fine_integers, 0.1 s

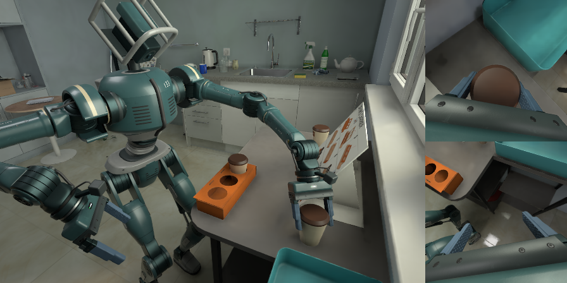R 397 -321 165, 32 47 -82, 83 -56 0, 110. L 691 93 74, 38 -33 -86, -65 -76 1, 82. Base. Camera 837 -448 589, -63 64 -44, 73 68 -5
39728,-32054,16488,-24367,-12898,-7675,10977,69106,9324,7389,26873,-9900,7248,8198,0,0,0

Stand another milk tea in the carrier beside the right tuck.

39733,-32048,16490,-24378,-12928,-7656,10977,69112,9350,7386,26877,-9897,7244,7794,-3,-6,-2
